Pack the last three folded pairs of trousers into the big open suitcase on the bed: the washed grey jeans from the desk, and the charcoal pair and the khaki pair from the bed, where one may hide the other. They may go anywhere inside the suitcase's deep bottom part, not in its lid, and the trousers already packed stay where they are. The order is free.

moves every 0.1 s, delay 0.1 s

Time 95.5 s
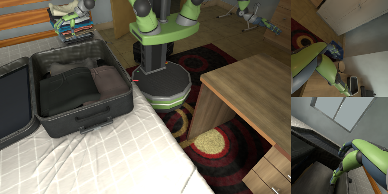C545 R372646543467593483417463458085t516492643i523591643m506591644e435565649 L719644556540511409419457460118t515527641i523390644m506390644e650543615

done
